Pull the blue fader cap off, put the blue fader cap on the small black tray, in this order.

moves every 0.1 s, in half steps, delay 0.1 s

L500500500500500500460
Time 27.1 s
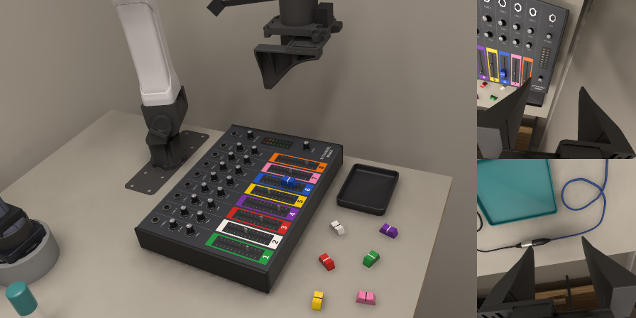C536 R452598253501600500549499587075 L505588421500600499548501588075

L499500490499500496460
L499500471498502492460
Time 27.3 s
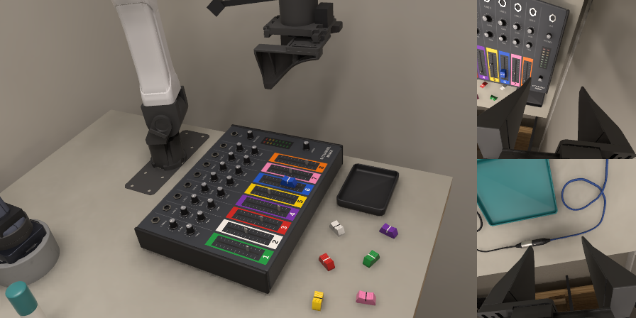C536 R452598253501600500549499587075 L505588421500600499548500588053

L498504445498502492477
L498508422498504494500
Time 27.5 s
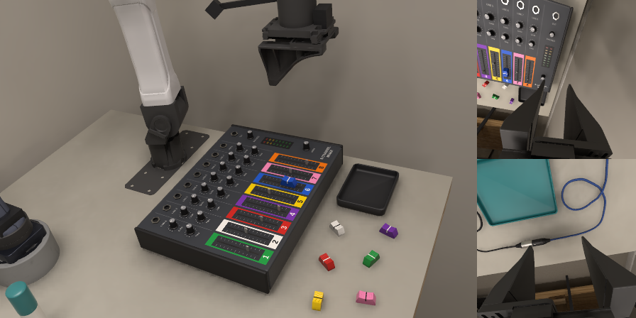C536 R452598253501600500549499587075 L505588416503600499549500587030

L498518405500504500500
L496528400503504505500
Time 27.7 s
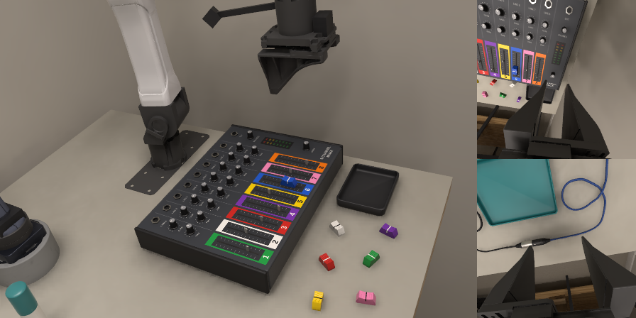C536 R452598253501600500549499587075 L505589408504600498550500586030

L497540402503502505500
L498550405503502503500
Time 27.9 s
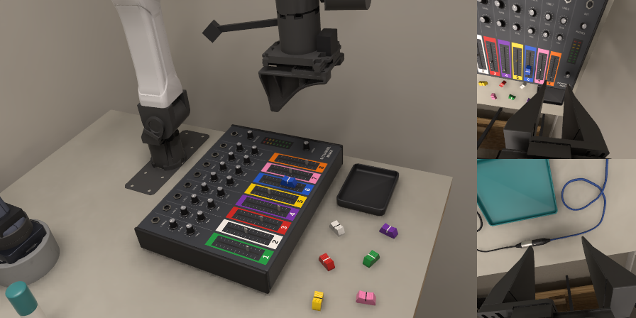C536 R452598253501600500549499587075 L504592399501600499551500586030

L499556418502502501500
L499558434502502501500
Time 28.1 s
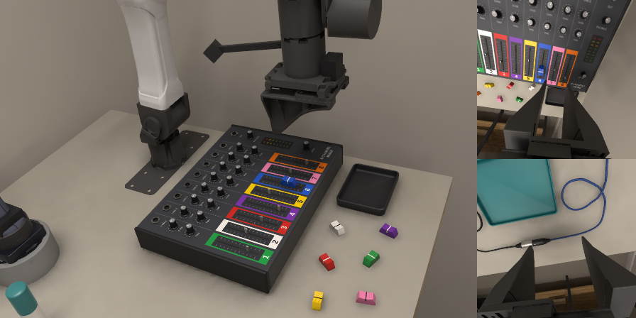C536 R452598253501600500549499587075 L504598390501600499552500585030

L498550455
L499540473
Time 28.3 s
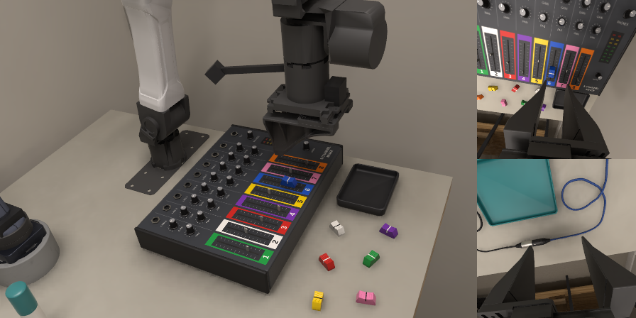C536 R452598253501600500549499587075 L504602385500600500553500585030

L499526490
hold
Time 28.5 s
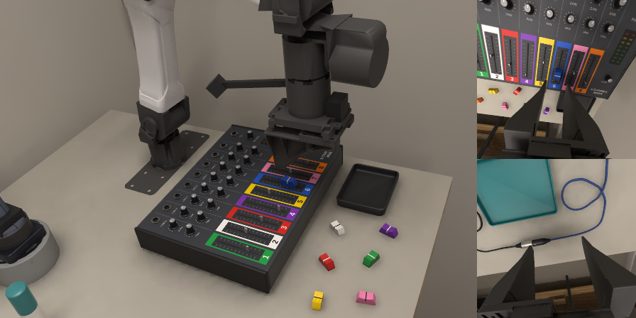C536 R452598253501600500549499587075 L504605384500600500553500585030

hold
L502502501502500499500
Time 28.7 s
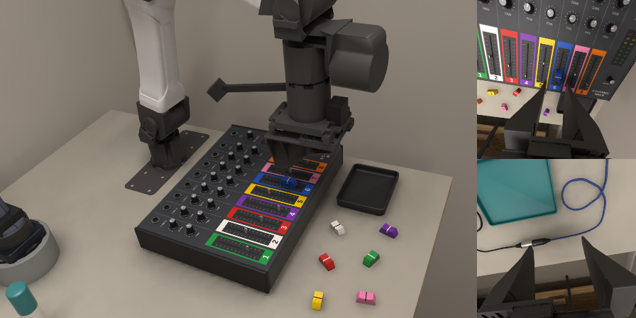C536 R452598253501600500549499587075 L504605384500600500553500585030

hold
hold
